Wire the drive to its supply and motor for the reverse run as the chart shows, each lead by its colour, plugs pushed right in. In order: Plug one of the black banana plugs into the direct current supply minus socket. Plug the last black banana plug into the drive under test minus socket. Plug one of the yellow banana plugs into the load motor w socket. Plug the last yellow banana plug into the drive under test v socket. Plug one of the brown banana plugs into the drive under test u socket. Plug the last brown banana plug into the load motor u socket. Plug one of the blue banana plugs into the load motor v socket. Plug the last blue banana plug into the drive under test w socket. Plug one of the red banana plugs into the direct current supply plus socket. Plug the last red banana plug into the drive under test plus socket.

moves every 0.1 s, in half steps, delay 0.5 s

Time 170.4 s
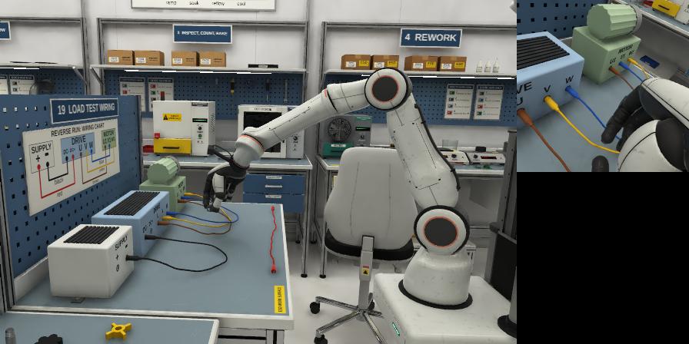C510 R462588561470594487457499590008t524545654i525589657m509561605r486557594l469555585e585487496

R541498456496472502500
R543498453496470502500
R547498448494466500500
R550500445494464500500
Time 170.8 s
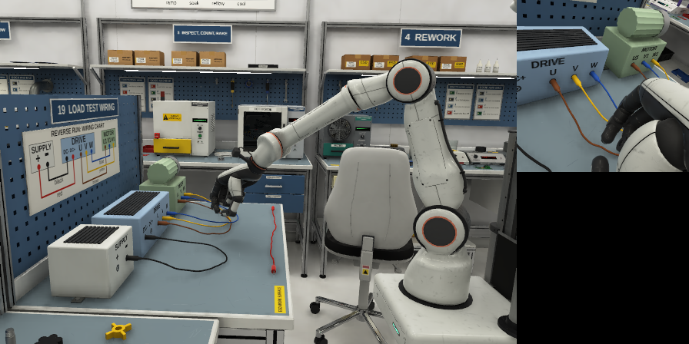C510 R472588550473594480438499578008t524545654i525589657m509561605r486557594l469555585e594484492

R554500441496462502500
R555498442496462502500
R556498440494462500500
R554498441496462499500
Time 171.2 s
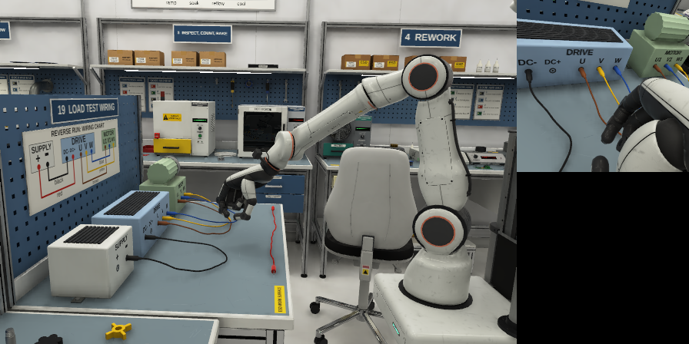C510 R482588540478594474423499563008t524545654i525589657m509561605r486557594l469555585e602482488

R554498441496462499500
R548502447494464498500
R542508454494468498500
R533520462496474499500
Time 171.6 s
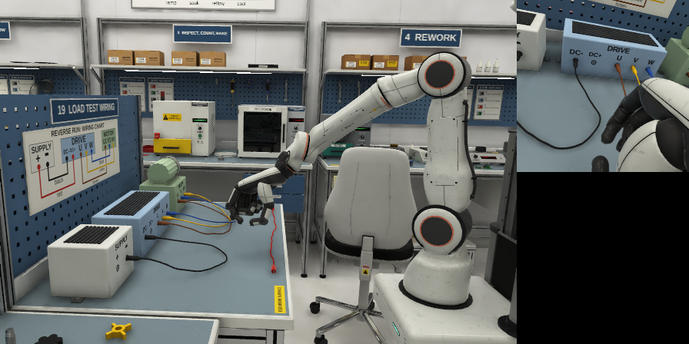C510 R495589527485594468408499540008t524545654i525589657m509561605r486557594l469555585e610481483

R523532473496482499500
R514538483496488499500
R508538491
R503532497497496500500
